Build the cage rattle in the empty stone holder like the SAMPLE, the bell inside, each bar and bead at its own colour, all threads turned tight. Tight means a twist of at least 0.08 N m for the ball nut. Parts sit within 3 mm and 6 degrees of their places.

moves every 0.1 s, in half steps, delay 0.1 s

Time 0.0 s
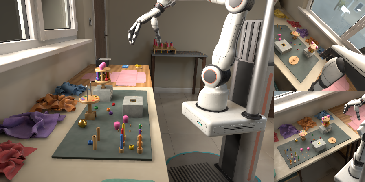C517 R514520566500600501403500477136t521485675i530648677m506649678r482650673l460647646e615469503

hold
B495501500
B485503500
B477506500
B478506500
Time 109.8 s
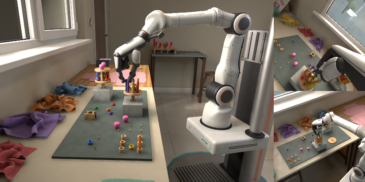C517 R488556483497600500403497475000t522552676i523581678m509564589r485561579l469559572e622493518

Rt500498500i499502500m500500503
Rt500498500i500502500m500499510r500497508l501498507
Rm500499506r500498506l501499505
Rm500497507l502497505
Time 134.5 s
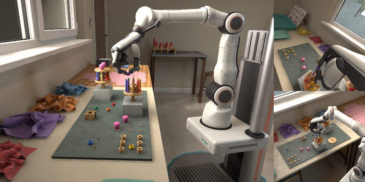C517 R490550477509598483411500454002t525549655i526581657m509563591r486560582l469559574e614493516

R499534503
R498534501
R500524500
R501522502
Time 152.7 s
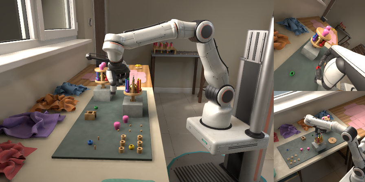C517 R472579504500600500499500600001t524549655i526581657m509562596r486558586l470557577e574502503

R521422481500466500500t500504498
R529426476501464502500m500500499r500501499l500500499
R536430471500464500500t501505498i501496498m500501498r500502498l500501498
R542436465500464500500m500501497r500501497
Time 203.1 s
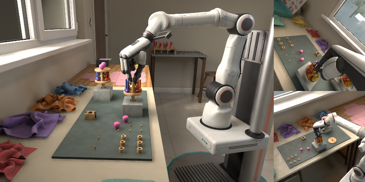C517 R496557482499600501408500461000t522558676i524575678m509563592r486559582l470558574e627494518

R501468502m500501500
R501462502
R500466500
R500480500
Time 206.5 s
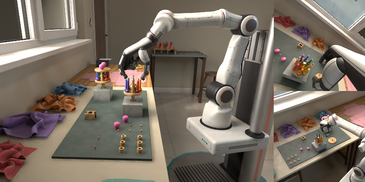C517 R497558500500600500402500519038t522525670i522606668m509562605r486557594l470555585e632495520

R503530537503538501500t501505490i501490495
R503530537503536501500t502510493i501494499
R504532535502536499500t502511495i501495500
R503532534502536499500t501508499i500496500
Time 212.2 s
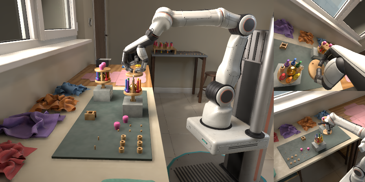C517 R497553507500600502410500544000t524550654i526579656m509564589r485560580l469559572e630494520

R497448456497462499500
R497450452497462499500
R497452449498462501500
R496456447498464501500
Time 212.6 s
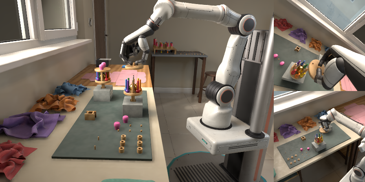C517 R497542497500600502402500517000t524550654i526579656m509564589r485560580l469559572e629494520

R496466443497464499500
R496482443497464499500
R496514457496468501500
R499546477496474501500
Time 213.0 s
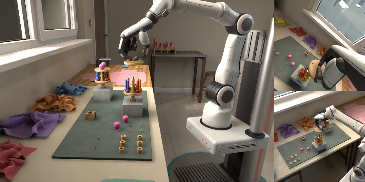C517 R496536485500600502400500490000t524550654i526579656m509564589r485560580l469559572e626494519

R499558491497486499500
R499550498
R501530502
hold
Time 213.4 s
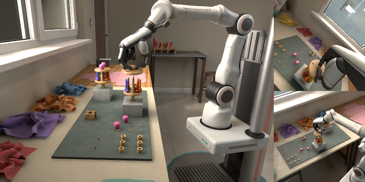C517 R496547483500600501402500481000t524550654i526579656m509564589r485560580l469559572e627494519

hold
hold
R500504500500504500500
R500508500500508500500
R500512500
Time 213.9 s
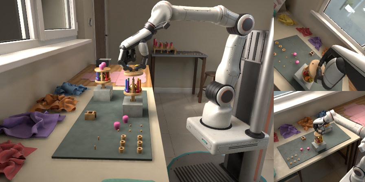C517 R496548483500600501402500482000t524550654i526579656m509564589r485560580l469559572e627494519

R501512502
R501514502
R501512502
R500508500
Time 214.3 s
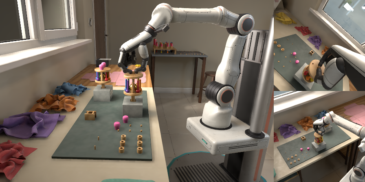C517 R496551483500600501401500485000t524550654i526579656m509564589r485560580l469559572e627494520

hold
hold
R501498502
hold
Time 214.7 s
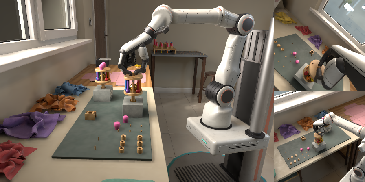C517 R496552483500600501401500485000t524550654i526579656m509564589r485560580l469559572e627494520

hold
R501506502
R501512502
R500512500
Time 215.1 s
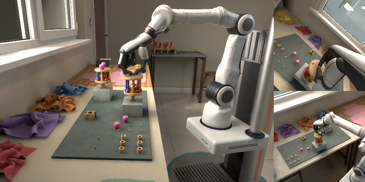C517 R496552483500600501401500485000t524550654i526579656m509564589r485560580l469559572e627494520

R498510501
hold
hold
hold
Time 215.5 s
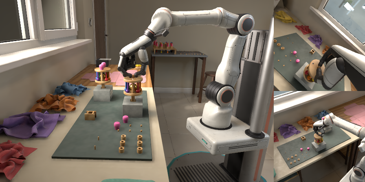C517 R496555483500600501401500485000t524550654i526579656m509564589r485560580l469559572e627494520

hold
hold
Rt500503499i501496499
Rt500501500i500499500
Rt500499500i500501500
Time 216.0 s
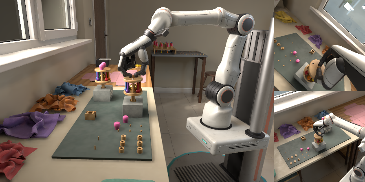C517 R496555483500600501401500485001t524550654i526580657m509564589r485560580l469559572e627494520

Rt500499499i499502499
Rt501498499i500502499
Rt501497500i500503500
Rt500495500i499507500m500499506r500500504l501498504
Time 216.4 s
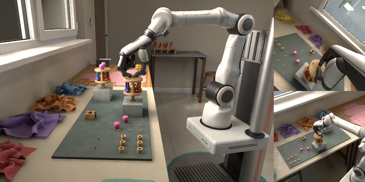C517 R496555483500600501401500485004t524548654i526582656m509564589r485560580l469559572e627494520

Rt499497501i499506500m500499508r500498505l500498504
Rt500499501m500500508r501496506l501497505
Rm500500508r500498507l501498507
R501498502t500501500m500498506r500500506
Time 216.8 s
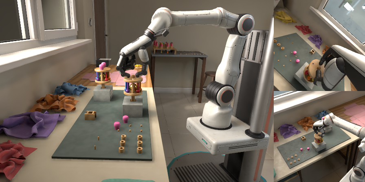C517 R496555483500600501401500485011t524544655i525589656m509563597r486557585l469556577e627494520

Rm500499505r500501505l501500505
R501496502r500500503
R500496500r500500502
Rm499500501l500500501
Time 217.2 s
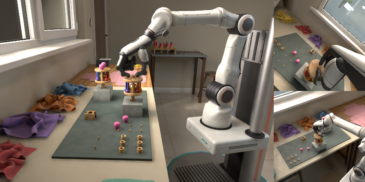C517 R496554483500600501401500485009t524545655i525589656m509562604r486557592l470555584e627494520

Rr500500501
hold
hold
R501478502
R501458497t500497500i500503500
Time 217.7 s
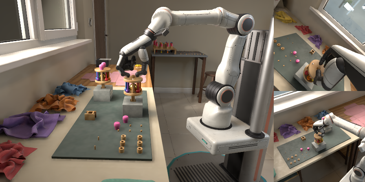C517 R496554483500600501401500485009t524545655i525589656m509561605r486557594l470555585e627494520

R492458474t499494500i499505500
R482478447500498500500t500495500
R474510428t500497500
R468534420500496500500i500501500
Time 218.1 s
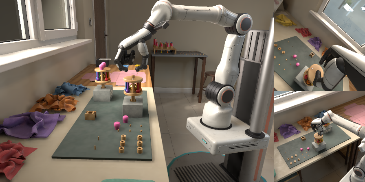C517 R494547477500600501401500484016t524540655i524593656m508562605r486557594l470555585e624493519

R469552417
R472558422498496501500
R474564426
R474568428498496501500
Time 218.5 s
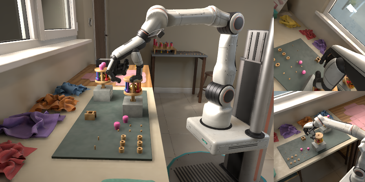C517 R487557460500600502402501482018t524539655i524594657m508562605r486557594l470555585e612493515

R474572433
R477576441497496502500
R483580453
R492576469497498502500
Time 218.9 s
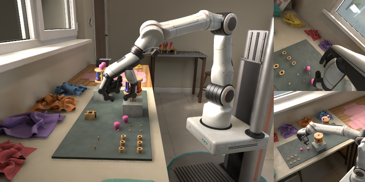C517 R482572445500600502402501479018t524539655i524594657m508562605r486557594l470555585e601494509

R496564486
R499546498
R501524502
R501506502
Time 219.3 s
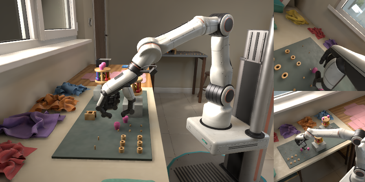C517 R481586440500600501402500478018t524539655i524595657m508562605r486557594l470555585e596495505

hold
hold
hold
R502516503500498500500
R502532503
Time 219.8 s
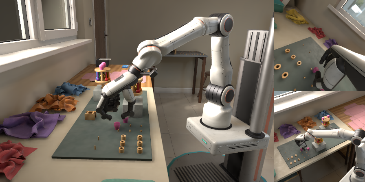C517 R481587440500600500402500478018t524539655i524595657m508562605r486557594l470555585e596495505

R502540503
R501532502
R501518502
R501504502501500502500
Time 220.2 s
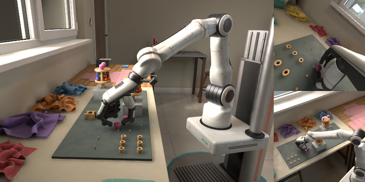C517 R481595440500600501403500477018t524539655i524595657m508562605r486557594l470555585e595495504

R501498502
Rt500504500i500497500
Rt500506500i500495500
Ri500495500
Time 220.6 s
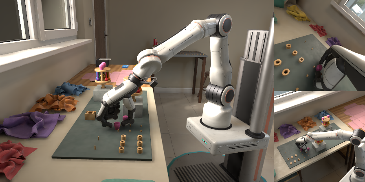C517 R481595440499600501403500477017t524540655i524594657m508562605r486557594l470555585e594495504

Ri500495500
Ri501494500
Rt500501500i501494500
Rt500498500i500499499
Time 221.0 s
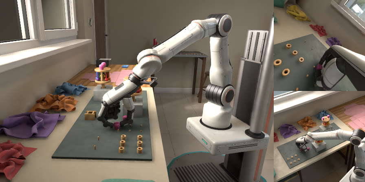C517 R481595440499600501403500477009t524545655i525588657m508561605r486557594l470555585e594495504

Rt501501499i500498498m500501499r500500499l501500499
Rt501504498i500496498m500500496r500500496l501501496
Rt501506498i501495498m500500495
Rm500500495r500500496l501501496
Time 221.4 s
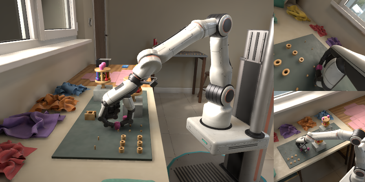C517 R481595440499600501403500477009t525544654i525586656m509562603r486557592l470555583e594495504

Rt500506498i501494498m500500496r500500496l501501496
Rm500500496r500500496
Rm501500496r500501496l500501497
Rm501500496r500501496l500501497
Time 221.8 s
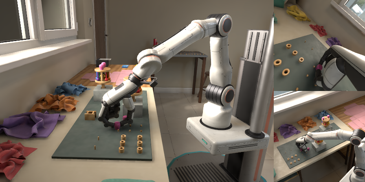C517 R481595440499600501403500477007t524545654i525586657m509562597r486557586l470557578e594495504

R501494502m500500496r499501496l500501497
R502476503500496500500m500501496r499501496l500501497
R504452509500492500500
R509428521500484500500m500502498r500502498l500501498
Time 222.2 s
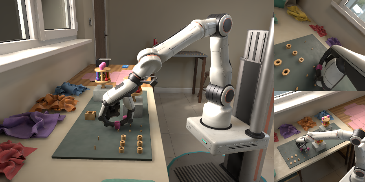C517 R481594440499600501403500476007t524545654i525586657m509562591r486558581l469558574e595495505

R516412530499476498500
R518402538499470498500
R519402543499468498500
R521400546499468498500
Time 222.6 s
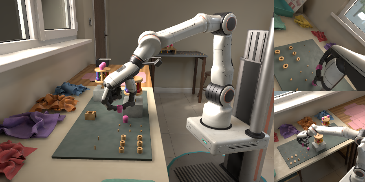C517 R483576446499600501408500461008t524545654i525586657m509564589r486560580l469559572e603493510

R522402548499468498500
R523402549500468500500
R523404552502470499500
R525406555501470497500
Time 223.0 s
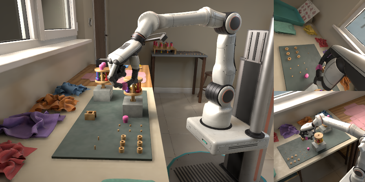C517 R487556456498600501420499441008t524545654i525586657m509564589r486560580l469559572e610493515

R526410557501468497500
R529420565501468497500
R529446565501470497500
R519504547501478497500
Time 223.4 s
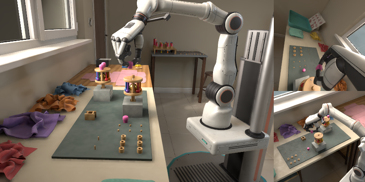C517 R493537468497600501435499424008t524545654i525586657m509564589r486560580l469559572e612493515

R507558522501486497500
R502572506
R501554502
R503526501
